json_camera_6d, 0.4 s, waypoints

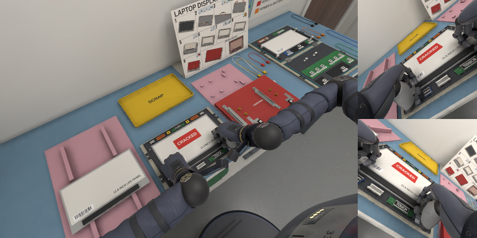R 157 94 700, -2 57 82, -59 -67 45, 2, tips 18 34 106, 19 59 108, 6 44 65, -9 40 58, -21 40 53. L 7 179 650, 7 52 85, 50 72 -48, 2, tips 17 -35 106, 18 -59 108, 7 -44 68, -10 -40 60, -21 -40 55. Base. Camera 634, -5 -58 -82
{"right": {"position": [0.157, 0.094, 0.700], "rotation": [-0.806, 0.477, -0.351, -0.591, -0.671, 0.448], "gripper": 0.002, "thumb": [0.018, 0.034, 0.106], "index": [0.019, 0.059, 0.108], "middle": [0.006, 0.044, 0.065], "ring": [-0.009, 0.040, 0.058], "little": [-0.021, 0.040, 0.053]}, "left": {"position": [0.007, 0.179, 0.650], "rotation": [0.861, -0.463, 0.210, 0.503, 0.722, -0.475], "gripper": 0.002, "thumb": [0.017, -0.035, 0.106], "index": [0.018, -0.059, 0.108], "middle": [0.007, -0.044, 0.068], "ring": [-0.010, -0.040, 0.060], "little": [-0.021, -0.040, 0.055]}, "base": [0.000, 0.000, 0.000]}

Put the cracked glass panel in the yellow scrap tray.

{"right": {"position": [0.156, 0.086, 0.690], "rotation": [-0.809, 0.470, -0.352, -0.587, -0.673, 0.450], "gripper": 0.000, "thumb": [0.020, 0.053, 0.094], "index": [0.023, 0.039, 0.095], "middle": [0.006, 0.045, 0.063], "ring": [-0.010, 0.042, 0.057], "little": [-0.021, 0.041, 0.051]}, "left": {"position": [0.005, 0.172, 0.639], "rotation": [0.858, -0.467, 0.214, 0.510, 0.720, -0.471], "gripper": 0.000, "thumb": [0.021, -0.055, 0.093], "index": [0.023, -0.040, 0.095], "middle": [0.007, -0.044, 0.064], "ring": [-0.010, -0.041, 0.057], "little": [-0.021, -0.041, 0.052]}, "base": [0.000, 0.000, 0.000]}
